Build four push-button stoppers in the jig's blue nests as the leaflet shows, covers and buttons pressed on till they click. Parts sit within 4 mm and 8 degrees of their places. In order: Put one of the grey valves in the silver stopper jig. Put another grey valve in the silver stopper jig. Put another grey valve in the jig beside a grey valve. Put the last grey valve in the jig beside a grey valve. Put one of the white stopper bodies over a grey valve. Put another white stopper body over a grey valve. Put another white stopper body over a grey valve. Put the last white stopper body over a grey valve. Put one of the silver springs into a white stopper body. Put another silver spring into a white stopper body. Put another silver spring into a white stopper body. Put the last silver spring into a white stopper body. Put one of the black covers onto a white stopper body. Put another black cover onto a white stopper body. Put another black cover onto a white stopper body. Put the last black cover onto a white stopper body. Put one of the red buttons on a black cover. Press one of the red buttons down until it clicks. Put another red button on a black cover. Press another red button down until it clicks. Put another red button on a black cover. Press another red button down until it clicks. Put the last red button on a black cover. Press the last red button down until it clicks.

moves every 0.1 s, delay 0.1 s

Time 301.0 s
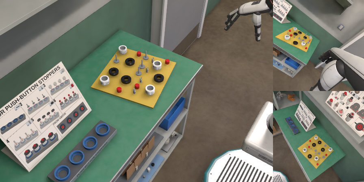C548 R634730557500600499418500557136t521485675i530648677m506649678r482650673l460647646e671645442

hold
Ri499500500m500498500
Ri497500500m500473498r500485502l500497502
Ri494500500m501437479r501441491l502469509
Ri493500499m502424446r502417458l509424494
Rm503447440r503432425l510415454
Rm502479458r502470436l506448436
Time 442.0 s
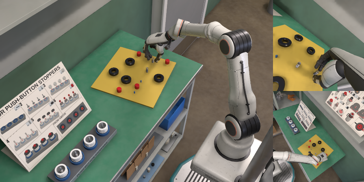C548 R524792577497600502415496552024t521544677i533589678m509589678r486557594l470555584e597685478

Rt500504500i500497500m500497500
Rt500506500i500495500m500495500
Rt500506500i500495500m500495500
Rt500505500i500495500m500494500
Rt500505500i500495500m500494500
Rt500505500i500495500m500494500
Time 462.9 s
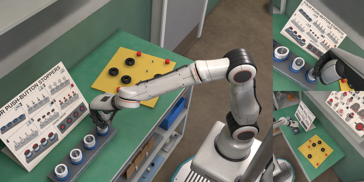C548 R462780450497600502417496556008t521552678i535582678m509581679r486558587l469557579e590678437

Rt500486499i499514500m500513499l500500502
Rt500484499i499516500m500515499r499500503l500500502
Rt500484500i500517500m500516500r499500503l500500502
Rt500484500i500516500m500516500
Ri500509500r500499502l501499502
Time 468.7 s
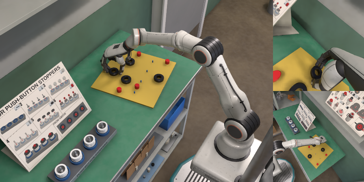C548 R468795553497600500405497530052t521529677i534602678m509602678r486557594l470556584e573697480

Rt503531492i498485497m500486496r500500496l501501496
R501498500t503531492i498483496m500484495r500500496l501501496
R501495500r500501496
R501487500r500501496l501501497
R500478498r500501496l500501497
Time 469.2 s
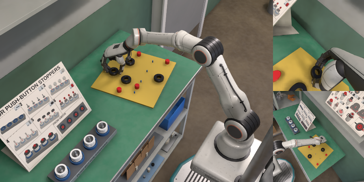C548 R468795553497600500405497530049t521531676i534601678m509602678r486557587l470557578e573697480

R499467492
R498460485r500501496l500501497
R497461472
R495470460
R492479452r499502498l500501498
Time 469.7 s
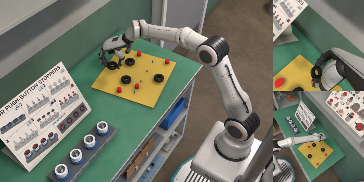C548 R467778546497600501405497531049t521531676i534601678m509602678r486559582l469558574e577691473

R492487449
R492493448
R492497448500501500500
R492499447
R492499448499500499500
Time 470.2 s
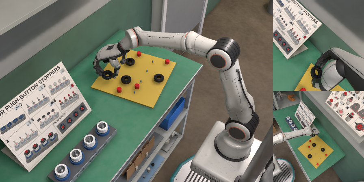C548 R463771519497600501405497532049t521531676i534601678m509602678r486560580l469559572e583683459

R492499448499500499500
R491499448
R490499448499500500500
R489499449499501500500
R488499449
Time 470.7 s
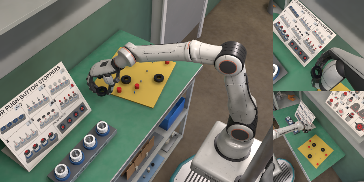C548 R458771490498600501405497533049t521531676i534601678m509602678r486560580l469559572e586680449

R487499449
R486499449
R485499450499501500500
R484499450
R484499451500501500500
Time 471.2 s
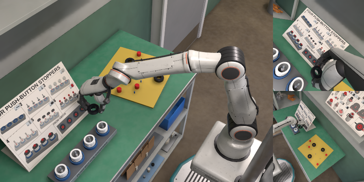C548 R450771462498600501406498534049t521531676i534601678m509602678r486560580l469559572e584680442

R483499451
R482499451t504531492r500501499
R482500452499500501500
R482499451499501501500
R481499452
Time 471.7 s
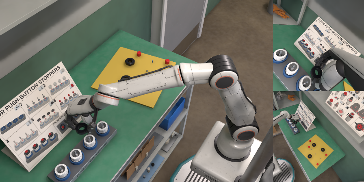C548 R440772435498600501407498536049t522531676i534601678m509602678r486561579l469559572e575684435

R481499452
R481500452
R481500452500501501500
R482501454
R484502458
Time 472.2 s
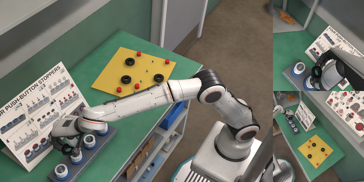C548 R430772408498600502407497538049t522531676i534601678m509601678r486561579l469559572e563692425

R488504470
R493506482
R498504493
R501500498
hold
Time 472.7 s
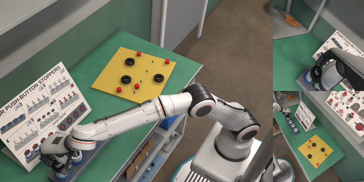C548 R424775393498600502407497538049t522531676i534601678m509601678r486561579l469559572e556700418

hold
hold
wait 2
R502498502
hold
hold
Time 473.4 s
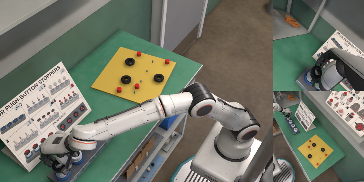C548 R424775393497600501407497538049t522531676i534601678m509601678r486561579l469559572e556700418

hold
R501504499
R501510499500501499500
R501513500
R501512500
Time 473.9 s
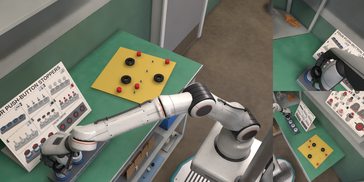C548 R424777393498600501408498538049t522531676i534601678m509601678r486561579l469559572e556701418

R502509500
R502508500
R501507501
R501510501
R502513501
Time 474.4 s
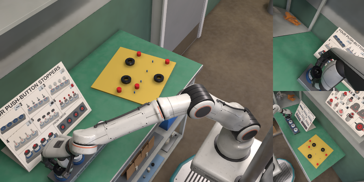C548 R424781393498600501408497538049t522531676i534601678m509601677r486561579l469559572e555701418

R502515501
hold
R502513501
R502509501
R502505501
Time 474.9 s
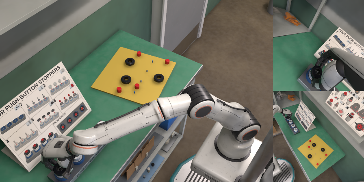C548 R424782393497600501408497538048t522531676i534601678m509601677r486561579l469559572e555701418

R502502501
R502500501
R501499501
hold
hold
